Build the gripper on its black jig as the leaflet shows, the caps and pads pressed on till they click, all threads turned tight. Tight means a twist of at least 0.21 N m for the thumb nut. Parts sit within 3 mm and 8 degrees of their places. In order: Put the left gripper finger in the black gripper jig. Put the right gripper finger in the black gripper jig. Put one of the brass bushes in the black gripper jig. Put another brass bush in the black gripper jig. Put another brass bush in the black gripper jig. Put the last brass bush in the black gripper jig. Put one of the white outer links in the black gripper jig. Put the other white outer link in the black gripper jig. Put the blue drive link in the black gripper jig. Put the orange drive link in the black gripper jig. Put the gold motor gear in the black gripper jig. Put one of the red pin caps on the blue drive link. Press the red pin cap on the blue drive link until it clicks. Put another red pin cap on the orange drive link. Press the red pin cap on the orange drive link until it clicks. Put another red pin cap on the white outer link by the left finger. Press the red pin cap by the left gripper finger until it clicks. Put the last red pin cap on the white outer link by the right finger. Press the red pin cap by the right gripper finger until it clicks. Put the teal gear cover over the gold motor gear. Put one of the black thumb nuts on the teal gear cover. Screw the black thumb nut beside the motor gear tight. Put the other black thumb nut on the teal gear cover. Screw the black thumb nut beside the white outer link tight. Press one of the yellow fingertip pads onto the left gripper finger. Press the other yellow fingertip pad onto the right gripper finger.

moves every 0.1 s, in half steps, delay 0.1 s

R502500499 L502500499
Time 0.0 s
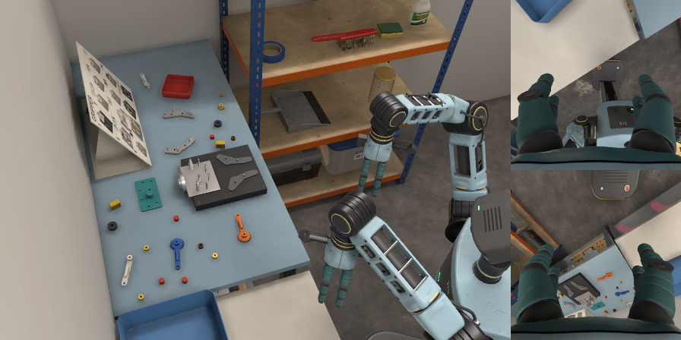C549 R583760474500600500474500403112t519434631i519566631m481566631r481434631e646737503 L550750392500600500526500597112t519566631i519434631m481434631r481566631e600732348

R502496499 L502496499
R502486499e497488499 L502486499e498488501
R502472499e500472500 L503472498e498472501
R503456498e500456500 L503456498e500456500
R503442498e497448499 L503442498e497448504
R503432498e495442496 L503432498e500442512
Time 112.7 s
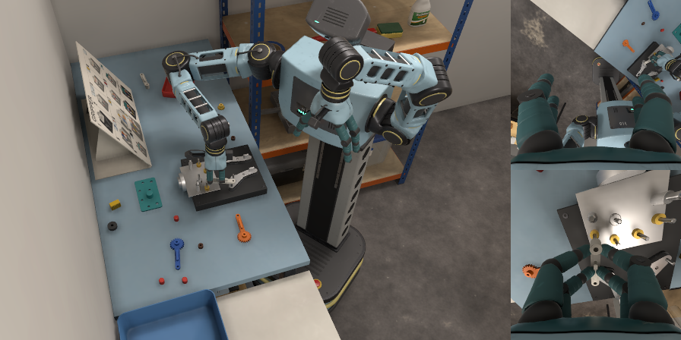C549 R476821516497600500490500600007t518488630i519512631m481508629r481491629e445767586 L545709454500600500419500558112t519566631i519434631m481434631r481566631e604692484

hold
hold
hold
hold
R496492500501500486500
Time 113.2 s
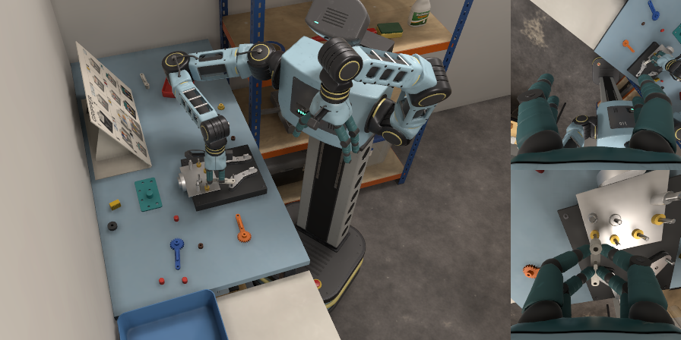C549 R476821516497600500490500600007t518488630i519512631m481508629r481491629e445767586 L545709454500600500419500558112t519566631i519434631m481434631r481566631e604692484

R488484500502500474500
R488484500502500474500
R493488499
hold
hold
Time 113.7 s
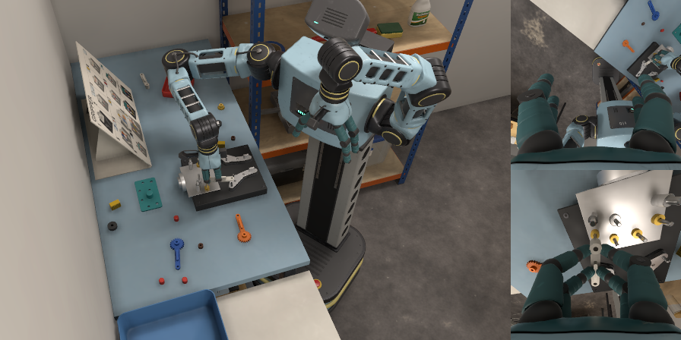C549 R474819516509600501490500600008t518488630i519512631m481508629r481491629e445766588 L545709454500600500419500558112t519566631i519434631m481434631r481566631e604692484

hold
hold
hold
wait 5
R503500501501500502500
R503504501500500504500
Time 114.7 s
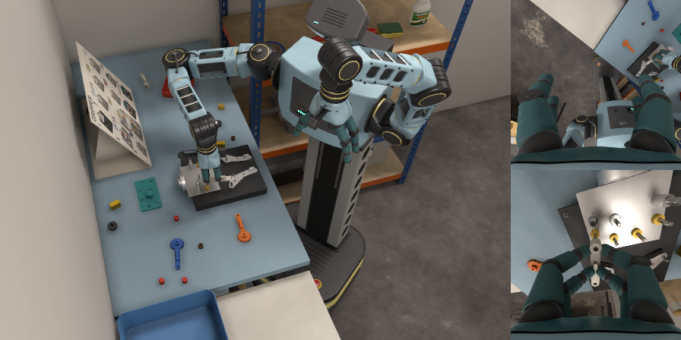C549 R474819516510600501490500600008t518488630i519512631m481508629r481491629e445766588 L545709454500600500419500558112t519566631i519434631m481434631r481566631e604692484

R503506501499500507500
R503510501
R503512501
R503512501
R503512501
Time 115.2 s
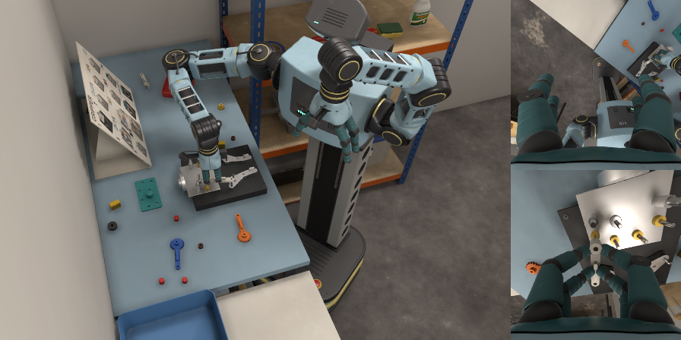C549 R474821516507600501490500600008t518488630i519512631m481508629r481491629e445767588 L545709454500600500419500558112t519566631i519434631m481434631r481566631e604692484

R503512501
R503512501
R501512502
R501512502
R501514502
